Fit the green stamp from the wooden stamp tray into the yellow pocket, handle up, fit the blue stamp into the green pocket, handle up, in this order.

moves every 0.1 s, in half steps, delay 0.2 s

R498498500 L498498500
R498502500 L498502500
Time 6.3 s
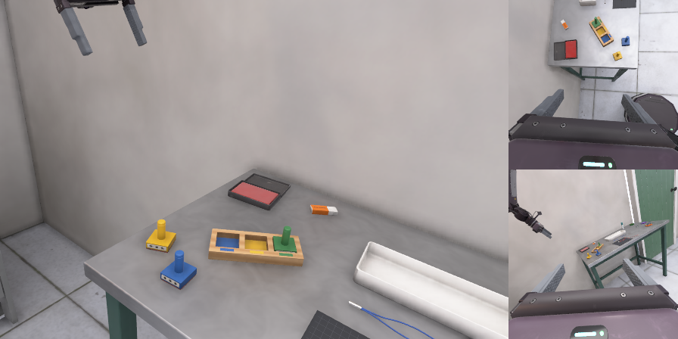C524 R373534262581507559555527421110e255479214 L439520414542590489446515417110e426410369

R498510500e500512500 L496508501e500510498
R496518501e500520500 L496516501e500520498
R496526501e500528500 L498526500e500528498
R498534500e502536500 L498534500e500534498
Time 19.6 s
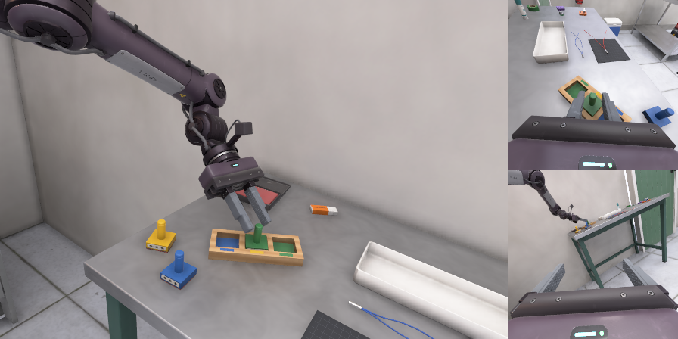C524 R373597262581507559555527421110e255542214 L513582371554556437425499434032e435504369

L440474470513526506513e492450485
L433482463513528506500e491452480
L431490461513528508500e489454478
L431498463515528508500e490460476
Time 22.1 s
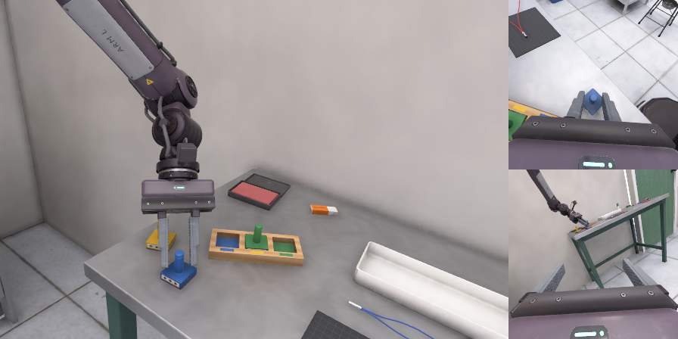C524 R373597262581507559555527421110e255542214 L483589348517576437403500475032e432483361

hold
hold
hold
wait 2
L498494500
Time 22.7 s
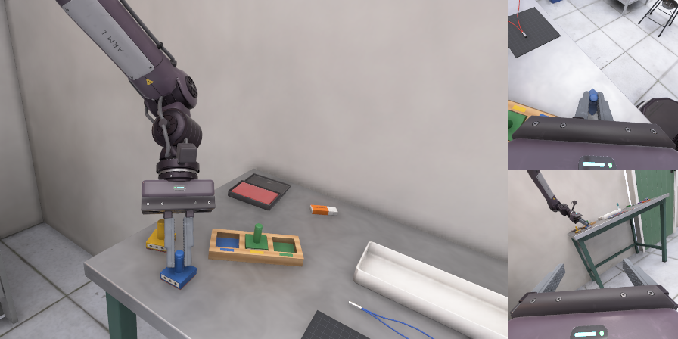C524 R373597262581507559555527421110e255542214 L483589348517576437403500475014e432483361

L498482500
L498468500
L498458500
L496452501
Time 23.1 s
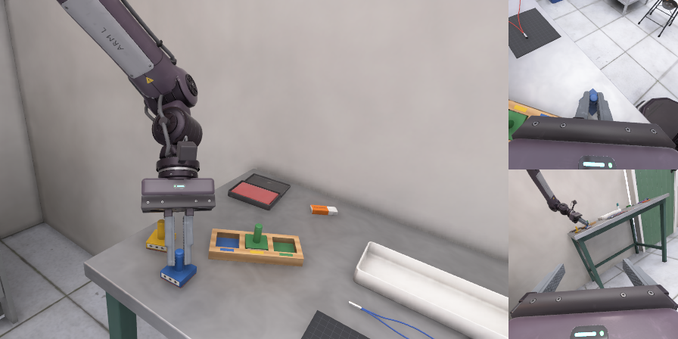C524 R373597262581507559555527421110e255542214 L483587348516576437403500475013e431482360

L496450501
L498452500
L498460500e487474506
L498470500e486476512
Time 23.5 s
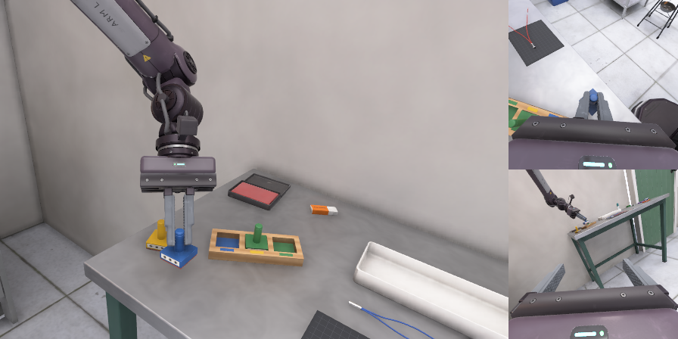C524 R373597262581507559555527421110e255542214 L483578348517576437403500475013e429475359

L498484500
L498494500
hold
hold
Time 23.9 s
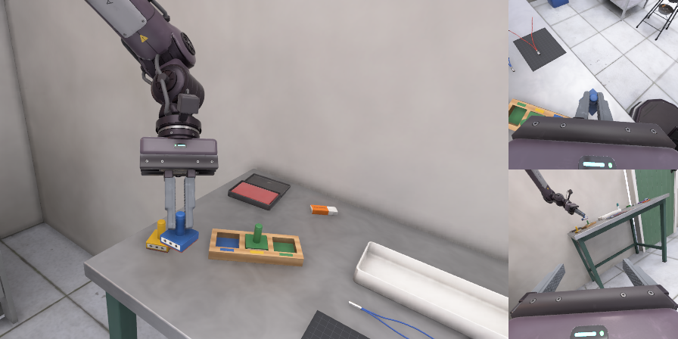C524 R373597262581507559555527421110e255542214 L483571348517576437403500475013e426470360

L513498508500494500500
L530498517500488500500
L551498526498484500500
L567498535500478498500
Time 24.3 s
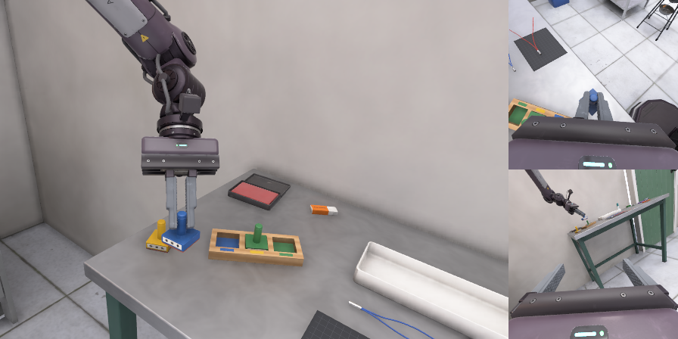C524 R373597262581507559555527421110e255542214 L486571349518576437404500472013e426471361

L581500541500472498500
L590498544500470500500
L594496547500468500500
L592498549500468498500e514546525
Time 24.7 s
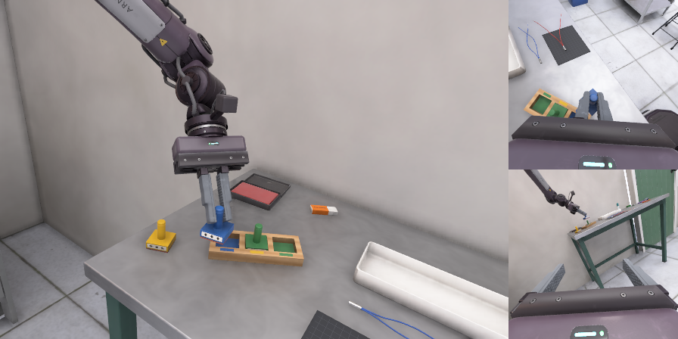C524 R373597262581507559555527421110e255542214 L499571356527575440409500458013e428475367

L584498543500470498500e519556511
L571500535500474498500e517556509
L549510524500482498500e513552506
L528520514500490498500e510550500
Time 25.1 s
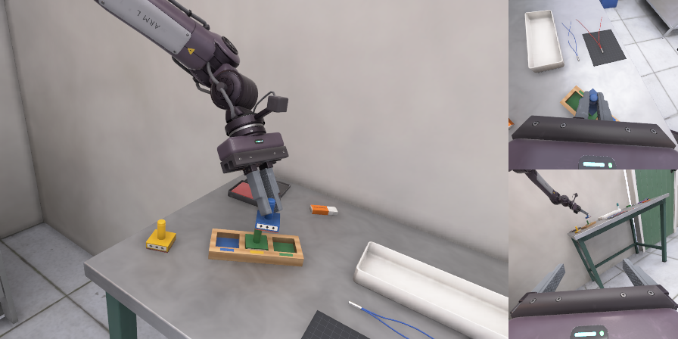C524 R373597262581507559555527421110e255542214 L522571367541576449423499436013e432489374

L511530508e509548497
L500536502e505538497
L496532499e505536495
L496526499e503532492
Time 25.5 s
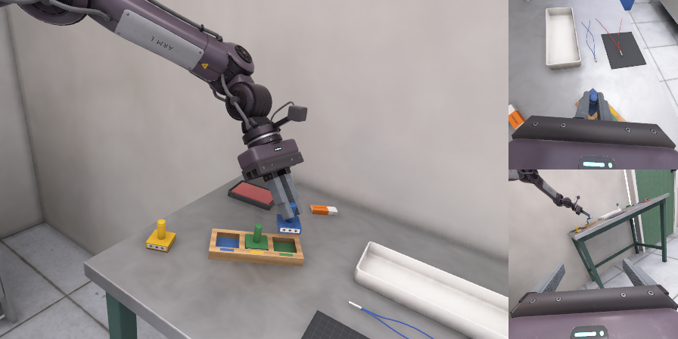C524 R373597262581507559555527421110e255542214 L528576370545575452427500431013e434497374

L496514497
hold
hold
hold
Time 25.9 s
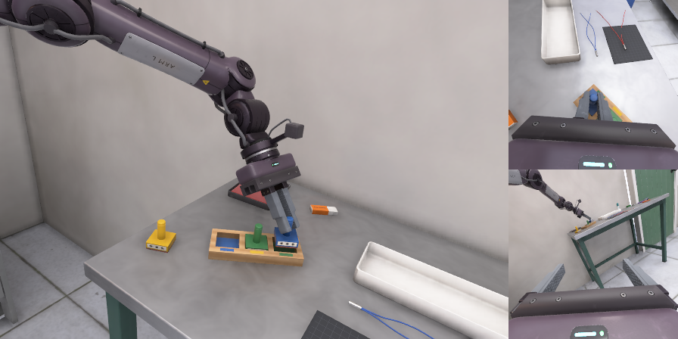C524 R373597262581507559555527421110e255542214 L528582370545575452427500431013e435502373

hold
L498500502500498500500
L498504502
L496508499e503520494
L496510499
